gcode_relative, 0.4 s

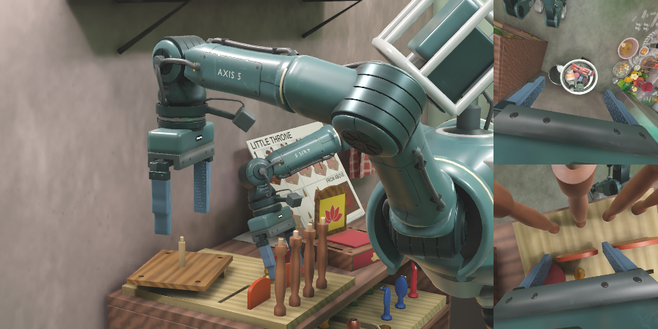R 409 -220 843, -37 7 -93, 17 99 0, 96. L 357 381 1113, 0 0 -100, 0 100 0, 110. Base. Camera -118 1357 1403, 36 -91 -20, -93 -37 0

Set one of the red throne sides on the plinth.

T1 G91 G1 X-0.2 Y0.3 Z-10.6 A-0.5 B0.0 C0.0 S55.7
